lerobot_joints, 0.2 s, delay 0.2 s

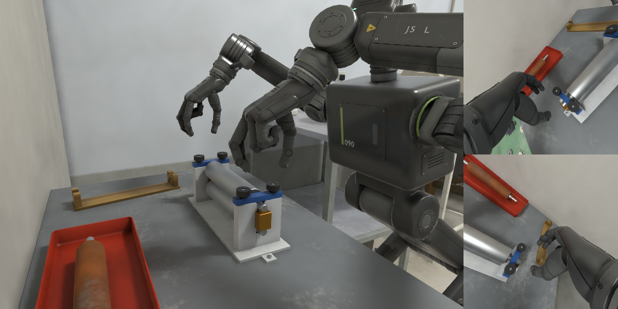R joints 145 44 -114 116 -93 70 -109, 497 -160 189, 0 0 -100, 100 0 0, 50, tips 15 15 124, 24 79 126, 6 80 125, -10 41 63, -22 40 56. L joints 131 50 -97 116 87 -73 52, 490 155 190, 0 0 -100, -96 28 0, 50, tips 15 -15 124, 24 -79 126, 6 -80 126, -10 -40 63, -21 -39 57. Torso joints 179. Base. Camera 738 584 340, -39 -88 -27, -92 40 0
{"right_j1.pos": 144.5, "right_j2.pos": 44.4, "right_j3.pos": -114.1, "right_j4.pos": 116.0, "right_j5.pos": -93.4, "right_j6.pos": 70.4, "right_j7.pos": -109.0, "right_grip.pos": 52, "right_thumb_x.pos": 14.8, "right_thumb_y.pos": 14.9, "right_thumb_z.pos": 124.3, "right_index_x.pos": 23.9, "right_index_y.pos": 79.3, "right_index_z.pos": 125.6, "right_middle_x.pos": 5.9, "right_middle_y.pos": 79.7, "right_middle_z.pos": 125.0, "right_ring_x.pos": -9.9, "right_ring_y.pos": 41.0, "right_ring_z.pos": 62.9, "right_little_x.pos": -21.5, "right_little_y.pos": 39.9, "right_little_z.pos": 55.6, "left_j1.pos": 130.9, "left_j2.pos": 50.5, "left_j3.pos": -97.2, "left_j4.pos": 115.8, "left_j5.pos": 86.7, "left_j6.pos": -72.7, "left_j7.pos": 51.8, "left_grip.pos": 52, "left_thumb_x.pos": 14.6, "left_thumb_y.pos": -14.9, "left_thumb_z.pos": 124.5, "left_index_x.pos": 23.6, "left_index_y.pos": -79.1, "left_index_z.pos": 125.7, "left_middle_x.pos": 6.0, "left_middle_y.pos": -79.9, "left_middle_z.pos": 125.6, "left_ring_x.pos": -9.7, "left_ring_y.pos": -40.4, "left_ring_z.pos": 62.5, "left_little_x.pos": -21.3, "left_little_y.pos": -39.5, "left_little_z.pos": 56.8, "t1.pos": 178.5, "forward.pos": 0.0, "left.pos": 0.0, "turn_left.pos": 0.0}

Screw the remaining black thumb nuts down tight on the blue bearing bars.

{"right_j1.pos": 149.0, "right_j2.pos": 50.5, "right_j3.pos": -114.2, "right_j4.pos": 117.5, "right_j5.pos": -89.7, "right_j6.pos": 73.3, "right_j7.pos": -114.8, "right_grip.pos": 52, "right_thumb_x.pos": 15.0, "right_thumb_y.pos": 14.5, "right_thumb_z.pos": 124.3, "right_index_x.pos": 23.8, "right_index_y.pos": 79.6, "right_index_z.pos": 125.6, "right_middle_x.pos": 5.9, "right_middle_y.pos": 79.9, "right_middle_z.pos": 124.9, "right_ring_x.pos": -9.8, "right_ring_y.pos": 41.1, "right_ring_z.pos": 66.1, "right_little_x.pos": -21.7, "right_little_y.pos": 39.8, "right_little_z.pos": 59.1, "left_j1.pos": 135.5, "left_j2.pos": 55.8, "left_j3.pos": -97.1, "left_j4.pos": 117.8, "left_j5.pos": 90.7, "left_j6.pos": -75.9, "left_j7.pos": 49.7, "left_grip.pos": 52, "left_thumb_x.pos": 14.7, "left_thumb_y.pos": -14.5, "left_thumb_z.pos": 124.5, "left_index_x.pos": 23.6, "left_index_y.pos": -79.3, "left_index_z.pos": 125.8, "left_middle_x.pos": 5.8, "left_middle_y.pos": -79.5, "left_middle_z.pos": 125.7, "left_ring_x.pos": -9.7, "left_ring_y.pos": -40.3, "left_ring_z.pos": 65.6, "left_little_x.pos": -21.3, "left_little_y.pos": -39.5, "left_little_z.pos": 59.4, "t1.pos": 178.9, "forward.pos": 0.0, "left.pos": -0.1, "turn_left.pos": 0.0}
